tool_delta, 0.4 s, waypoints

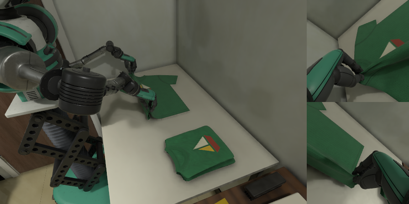R -68 555 668, 0 100 1, 95 0 31, 0, tips 13 38 125, 22 51 126, 1 51 125, -12 47 122, -28 49 109. L -196 555 1066, 0 100 0, -95 0 -32, 1, tips 16 -36 125, 21 -52 126, 8 -52 126, -12 -47 122, -28 -49 109. Base. Camera 1419, -5 62 79, 100 8 0

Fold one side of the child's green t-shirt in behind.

R500527462500499500500t507540478i497477488m503489494r500501500l500500500 L500473462500500501499t504459478i498524488m498512494r500500500l501499500 B500499500
